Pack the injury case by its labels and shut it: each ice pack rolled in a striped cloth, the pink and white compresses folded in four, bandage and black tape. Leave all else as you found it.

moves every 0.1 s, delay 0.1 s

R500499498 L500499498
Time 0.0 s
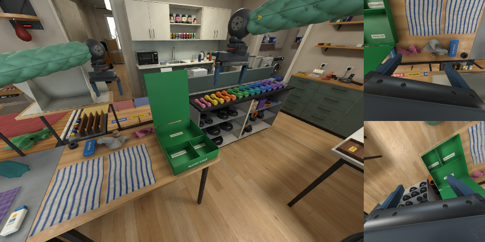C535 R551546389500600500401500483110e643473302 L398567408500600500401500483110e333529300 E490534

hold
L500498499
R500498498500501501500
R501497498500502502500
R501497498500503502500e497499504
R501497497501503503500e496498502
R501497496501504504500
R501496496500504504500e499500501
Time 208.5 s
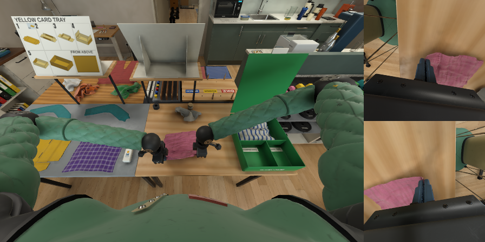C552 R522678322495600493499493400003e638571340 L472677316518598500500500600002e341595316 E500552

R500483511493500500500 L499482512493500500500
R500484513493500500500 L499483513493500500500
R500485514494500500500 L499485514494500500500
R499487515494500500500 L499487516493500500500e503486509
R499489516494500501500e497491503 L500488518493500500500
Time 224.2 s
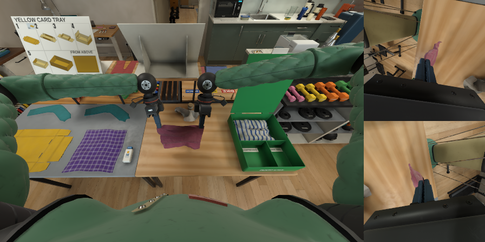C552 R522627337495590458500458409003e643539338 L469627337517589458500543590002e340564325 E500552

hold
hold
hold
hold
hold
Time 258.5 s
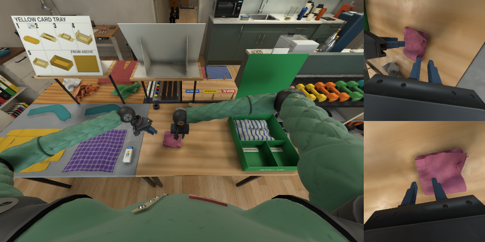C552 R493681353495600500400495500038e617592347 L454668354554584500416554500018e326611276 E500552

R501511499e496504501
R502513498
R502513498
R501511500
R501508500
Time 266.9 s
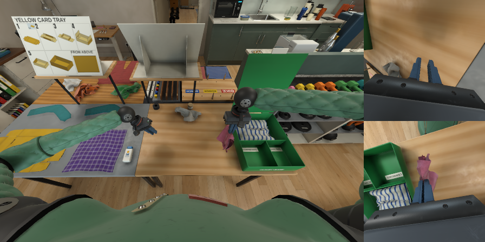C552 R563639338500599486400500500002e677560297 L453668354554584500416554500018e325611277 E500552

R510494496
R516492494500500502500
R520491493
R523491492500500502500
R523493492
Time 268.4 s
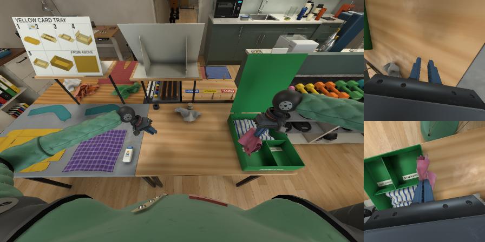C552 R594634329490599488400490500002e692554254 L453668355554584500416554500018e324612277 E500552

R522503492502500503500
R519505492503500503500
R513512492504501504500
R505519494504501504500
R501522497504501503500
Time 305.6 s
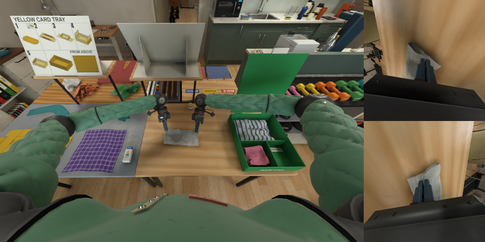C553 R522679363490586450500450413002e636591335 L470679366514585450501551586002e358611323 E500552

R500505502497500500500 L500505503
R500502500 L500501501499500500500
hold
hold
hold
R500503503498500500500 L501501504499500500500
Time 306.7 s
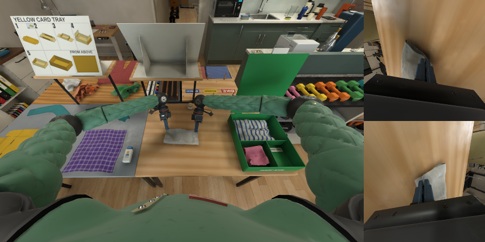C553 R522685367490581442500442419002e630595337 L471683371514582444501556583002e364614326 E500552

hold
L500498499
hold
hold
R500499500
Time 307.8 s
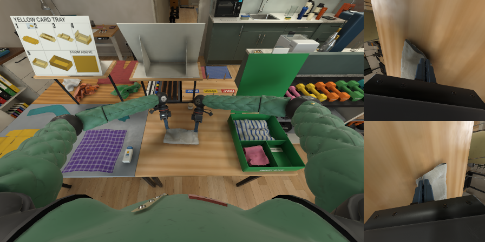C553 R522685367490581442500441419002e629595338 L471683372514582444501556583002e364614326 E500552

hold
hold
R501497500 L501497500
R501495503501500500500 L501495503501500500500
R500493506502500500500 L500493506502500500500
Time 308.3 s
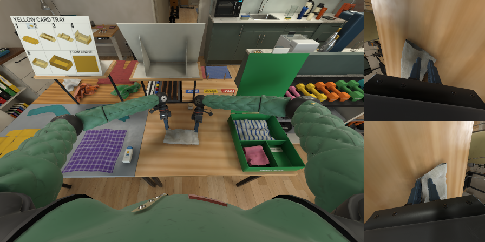C553 R522685368489581442500441419018e629595338 L471682372514582444501556583018e365614326 E500552

R500492509503500500500 L500491508503500500500
R500490510506500500500 L500489509506500500500
R500488510509500500500 L500488508509500500500
R501487509510500500500 L500488506510500500500
R501486508510500500500 L500489505510500500500e496491503
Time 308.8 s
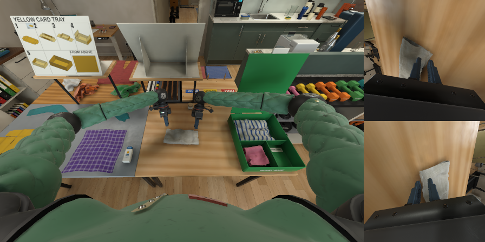C553 R522680373489586450500450413018e631592338 L471678377514587453501547588018e363611327 E500552

R502486507510500500500 L500489505510499500500
R502488505509500500500e503489502 L500489504509500500500
R501490503507500500500e501492502 L500492502507500500500
R501492502505500500500 L500494501505500500500
R501495501503500500500 L499496500503500500500
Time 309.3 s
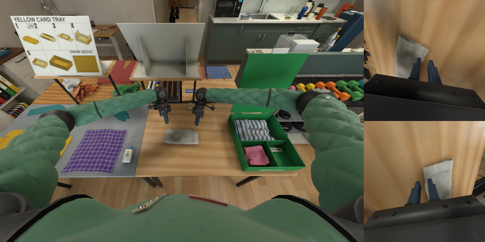C553 R523674376489593464500464407018e635586338 L471673379514593467500533594018e359606327 E500552

hold
hold
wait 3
R500498498 L500498498
hold
hold
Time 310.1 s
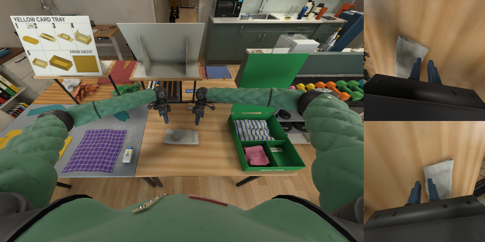C553 R523674376489593466500466406018e636585337 L471673379514594469500531595018e358606326 E500552

hold
R507497496501504498528 L504498496501496502519
R513496493503508496500 L508496494502492504500
R520494491504512495500 L513495491503488506500
R524493489505515494500 L516494489504485507500
R527492488505516493500 L518495488504484508500
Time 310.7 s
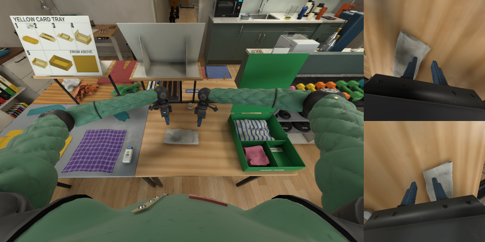C553 R528673374491595470488469406047e641583334 L474672377512595473489529595037e360606327 E500552

R527492488505517493500 L519496488504483508500
R525492489504517493500e516491488 L518497489503484507500
R524492489504517492500e515490489 L518497489503484507500
R523492490505516492500e513492489 L518498490504483508500
R523493489505516493500e514494487 L519498489504483508500
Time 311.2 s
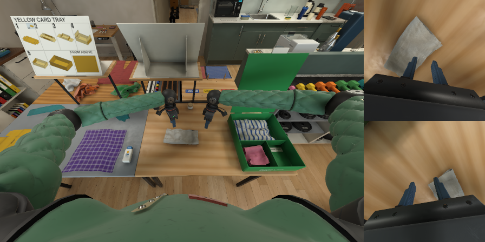C552 R543669369496598482454482413046e654577324 L484670372505598482455518587037e367609331 E500552

R523493488504517495500 L520499489503483506500
R521492488503518497500 L521500488503483503500
R521492489504518498500 L523500488503482501500
R519492489504518498500 L523501488503482501500
R519493489503518498500 L523502489503481501500
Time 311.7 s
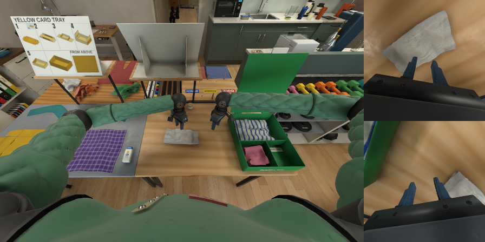C552 R554666364499599490430492429046e662575315 L494670367501599488430509571037e374614333 E500552

R520493489503519498500 L524504489504481501500e523513504
R519493490503518499500 L524505490503482502500
R518492490504519499500 L525504490503482502500
R517493491504518499500 L523505491503482501500
R516494491503518498500e509494487 L522506491504482501500
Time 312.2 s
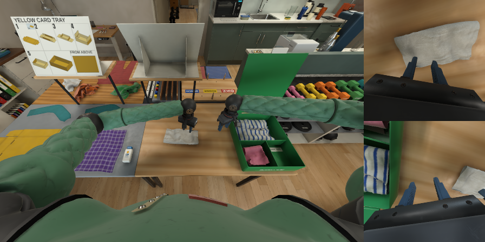C552 R564663359499600496410497457046e671573303 L507673362501600495410503544037e384621335 E500552

R513495491502518499500e508495488 L521509492503482502500
R512495493501518499500 L519512494502482502500
R511495494500516500500 L518515495502483502500
R508496495500514500500 L515516496502486502500
R505497495500511500500 L511514497501490501500
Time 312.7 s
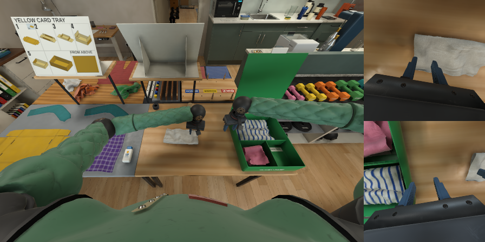C552 R572660355500600500400499490046e677570293 L519680359498600499400498509037e398631333 E500552

R503498496500507499500 L506509497501493501500
R501498498500504500500 L503504498501496500500
hold
hold
L499498499500500500500
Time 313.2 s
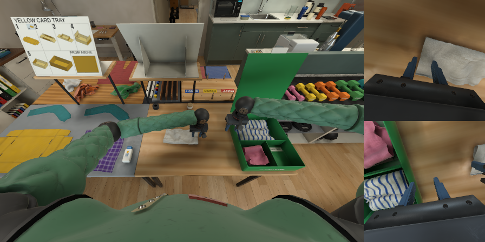C552 R574660355499600500400499500046e677570292 L522684358497600500400497500037e400634332 E500552

hold
hold
L499499500
R498498499 L498499500
hold
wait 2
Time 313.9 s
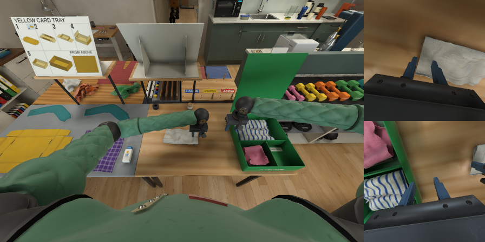C552 R573660355499600500400499500046e677570292 L522684358497600500400497500037e400634332 E500552

L499503499
L499508499
L499511499
L499510499e503501500
L499509499
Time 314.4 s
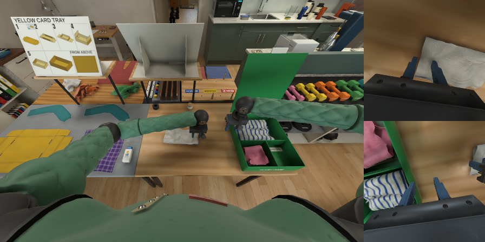C552 R573660355499600500400499500046e677570292 L522688358497600500400497500037e400635331 E500552

L499506499
L499503498
hold
hold
L496501499500500500488
L494501499
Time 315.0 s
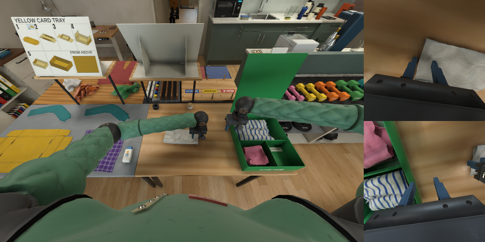C552 R573660355499600500400499500046e677570292 L522690358496600500400496500037e400635331 E500552

L494501499
hold
hold
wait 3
L496501499500500500490
L493501499500500500490
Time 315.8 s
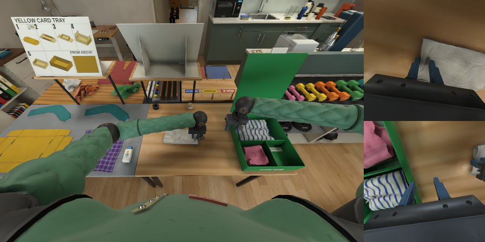C552 R573660355499600500400499500046e677570292 L520690358496600500400496500025e399635331 E500552

hold
L497501499500500499497
hold
L499502499500500500500
hold
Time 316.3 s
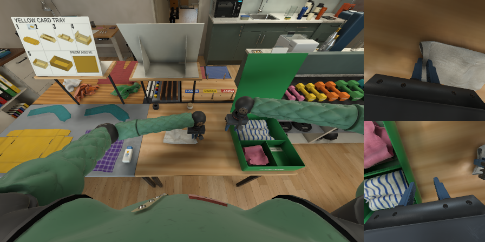C552 R573660355499600500400499500046e677570292 L519690358497600500400497500012e397635330 E500552

hold
L498502499500500500494
L497502499500500500494
L496502499
L496502499
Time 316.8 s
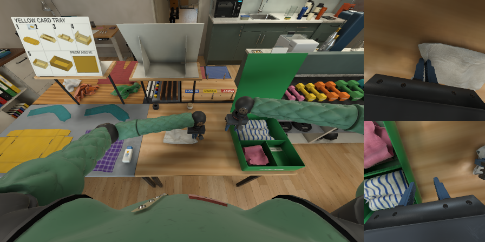C552 R573660355499600500400499500046e677570292 L519690358496600500400496501006e397635331 E500552

hold
L497502499500500500490
hold
L498502499
hold
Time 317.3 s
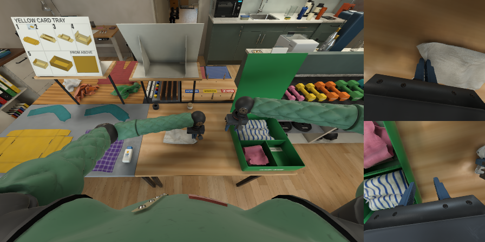C552 R573660355499600500400499500046e677570292 L518690358497600500400497501003e397635330 E500552

hold
L498497499500500499500
L498492499500500498500
L497485500500500496500
L496480500500500495500
L494478500500499494500
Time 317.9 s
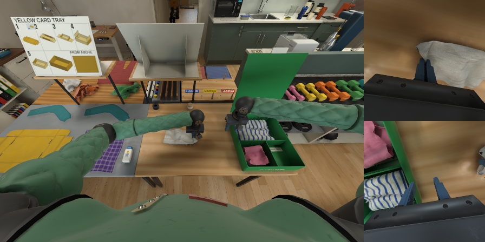C552 R573660355499600500400499500046e677570292 L517686358500600500400500501003e395634330 E500552

L494479499500500494500e488494500
L491480500500500494500e486493499
L490481500500500494500e485494498
L488483500500500494500
L487484500500500494500
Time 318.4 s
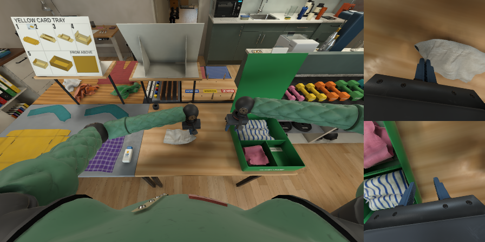C552 R573660355499600500400499500046e677570292 L513676359511599500401511500003e386631328 E500552

L485485500500500494500
L484486499500500494500
L483488500500500494500
L482490500500500494500
L481492500500500495500
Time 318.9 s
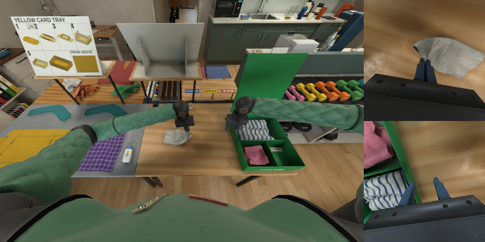C552 R574660355499600500400499500046e678570292 L506669359521598500402521500003e375629324 E500552

L481493500500500495500
L482495500500500495500
L484496500500500495500
L489497499500500496500
L492498499500500497500
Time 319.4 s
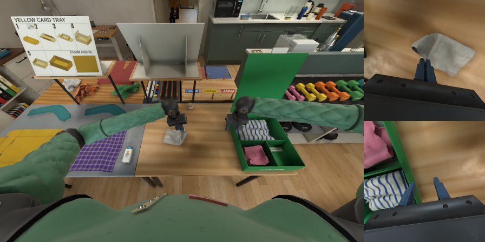C552 R574660355499600500400499500046e678570292 L497666360530596500404530500003e364627317 E500552

L495499499
hold
hold
L495499500500500499500
L491499500500500498500
L486501499500500496500
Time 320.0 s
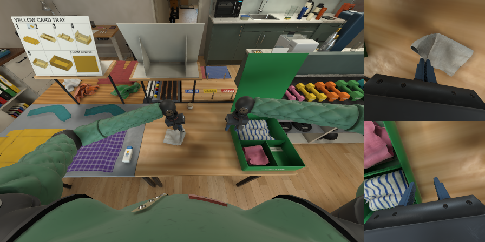C552 R574660355499600500400499500046e678570292 L495666360531595500405531500003e361627314 E500552

L484502499500500495500
L482503500500500494500
L484503500500500495500
L483505500500500495500e485495487
L485506499500500495500
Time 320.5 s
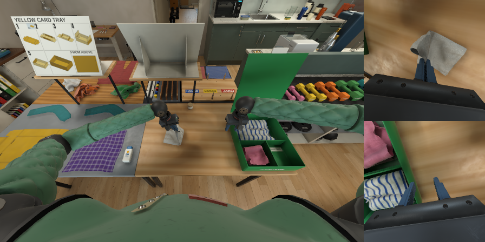C552 R574660355499600500400499500046e678570292 L488668360539592500408539500003e352626306 E500552

L485508500500500495500
L486509499500500495500
L486510500501500494500
L487511500501500494500
L487511500500500494500
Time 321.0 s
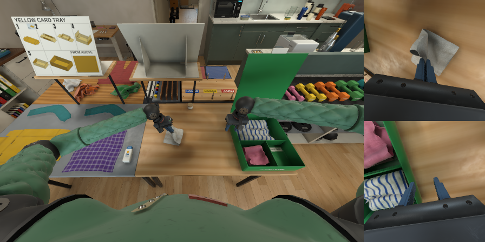C552 R574660355499600500400499500046e678570292 L480674361548588500412548500003e343624296 E500552

L489511500500500494500
L490511501500500494500
L492510502500500495500
L495507501500500496500
L496505501
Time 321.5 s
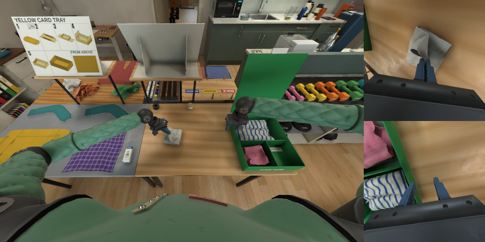C552 R574660355499600500400499500046e678570292 L475680362556583500417556500003e340625291 E500552

hold
L499500499500500499500
hold
hold
L498502499500500496500
